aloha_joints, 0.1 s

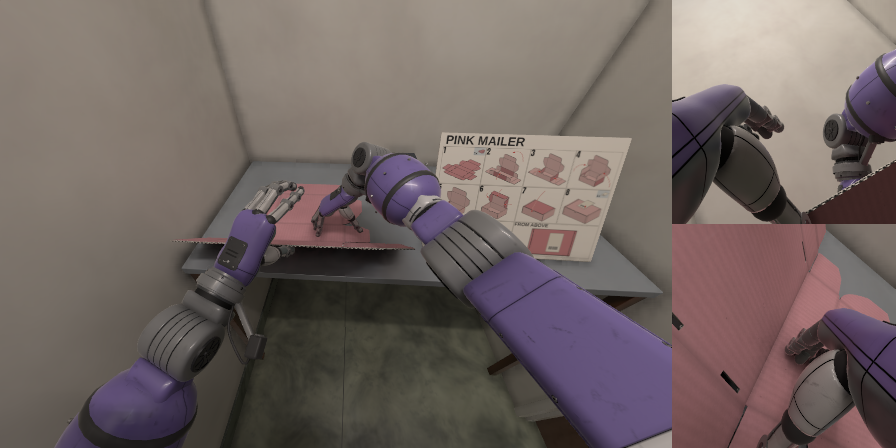R joints 97 -3 -45 34 64 -79 -65, 624 25 27, 1 -17 -99, 2 99 -17, 96, tips 15 -12 123, 21 106 124, 5 104 126, -13 107 122. L joints 16 21 -9 139 12 -14 8, 470 100 202, 85 -36 -38, -35 15 -93, 96, tips 15 14 122, 21 -104 125, 4 -106 125, -12 -107 122. Torso joints 372. Base. Head 4 44. Camera 183 4 475, 72 4 -69, 6 -100 0
[0.277, 0.372, -0.156, 2.429, 0.207, -0.247, 0.138, 1.00, 0.015, 0.014, 0.122, 0.021, -0.104, 0.125, 0.004, -0.106, 0.125, -0.012, -0.107, 0.122, 1.696, -0.055, -0.794, 0.585, 1.115, -1.381, -1.130, 1.00, 0.015, -0.012, 0.123, 0.021, 0.106, 0.124, 0.005, 0.104, 0.126, -0.013, 0.107, 0.122, 0.372, 0.000, 0.000, 0.000, 0.061, 0.766]

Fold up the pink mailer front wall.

[0.480, 0.372, -0.163, 2.375, 0.245, -0.377, 0.169, 1.00, 0.015, 0.010, 0.123, 0.021, -0.106, 0.124, 0.004, -0.106, 0.125, -0.013, -0.107, 0.122, 1.710, -0.086, -0.812, 0.512, 1.096, -1.368, -1.142, 1.00, 0.015, -0.012, 0.123, 0.021, 0.106, 0.124, 0.001, 0.117, 0.125, -0.013, 0.107, 0.122, 0.371, 0.000, 0.000, 0.000, 0.061, 0.766]
